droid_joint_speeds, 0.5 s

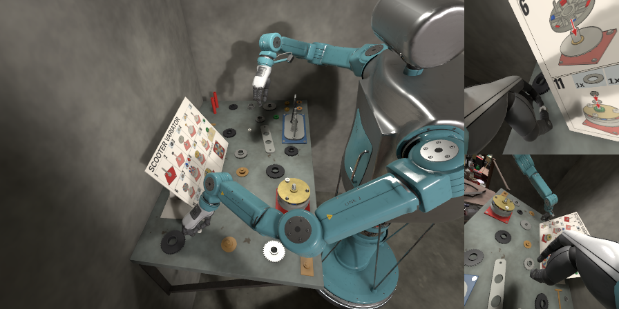R joints 68 60 -42 110 97 -80 -21, 459 -241 223, 0 0 -100, 42 91 0, 10, tips 15 29 125, 15 65 126, 6 43 74. L joints 70 25 -71 67 28 -81 85, 642 250 18, 0 0 -100, -75 -66 0, 4, tips 18 -33 107, 19 -58 109, 6 -45 63. Torso joints 308. Base. Camera 373 621 757, 20 -70 -69, -98 -17 -12

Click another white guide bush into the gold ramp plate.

[0.00, 0.00, 0.00, -0.01, 0.00, 0.00, 0.00, 0.90, 0.000, 0.000, 0.000, 0.000, 0.000, 0.000, 0.000, 0.000, 0.000, -0.01, 0.58, -0.07, 1.13, 0.23, 0.12, -0.45, 1.00, 0.001, -0.005, -0.002, 0.001, 0.006, -0.003, 0.000, 0.000, 0.000, 0.000, 0.000, 0.000, 0.000]
